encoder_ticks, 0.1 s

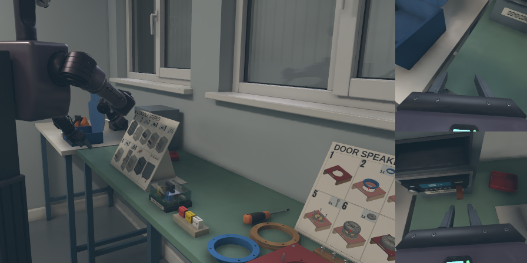R joints 60 -2 -64 55 -61 -80 -37, 648 -4 118, 57 -35 -74, -52 -86 0, 30. L joints 80 57 -123 104 -10 -35 -71, 552 235 33, 66 -8 -75, -12 -99 1, 65. Torso joints 787. Base. Camera -796 -1097 498, 88 42 -20, 44 -90 2
2729,2025,1322,2679,1353,1135,1626,30,2957,2694,650,3233,1939,1647,1239,65,787,0,0,2048

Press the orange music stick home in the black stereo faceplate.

2658,1989,1410,2741,1269,1006,1673,58,2957,2694,650,3233,1938,1647,1239,65,787,0,0,2048
